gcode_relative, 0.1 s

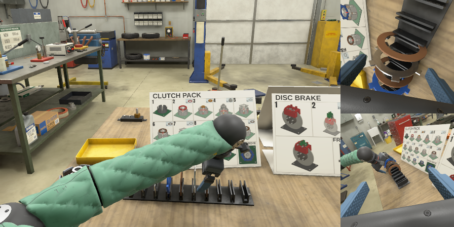R 702 -170 1122, 39 89 -22, 90 -42 -14, 110. L 778 285 905, 48 24 -84, -88 10 -47, 110. Base. Camera 61 390 1359, 94 -2 -35, -2 -100 -1

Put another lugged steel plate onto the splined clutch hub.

T2 G91 G1 X3.1 Y-0.5 Z-6.3 A0.5 B-0.2 C0.5 S109.8
